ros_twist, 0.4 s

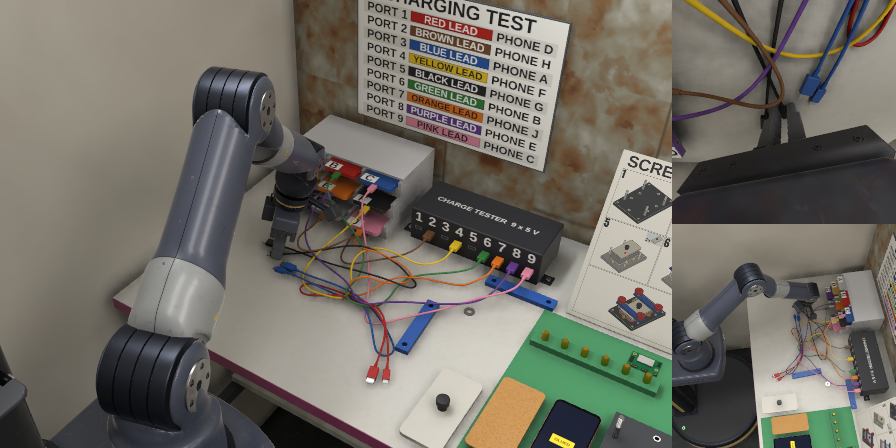R 552 204 13, -13 22 -97, -86 -51 0, 12. Base. Camera -325 -537 980, 65 44 -62, 55 -83 -2

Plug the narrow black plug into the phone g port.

twist: {linear: {x: -0.003, y: 0.002, z: 0.037}, angular: {x: 0.00, y: 0.00, z: -0.02}}
gripper: {position: 0.000}
cmd_vel: {linear: {x: 0.000, y: 0.000}, angular: {z: 0.000}}
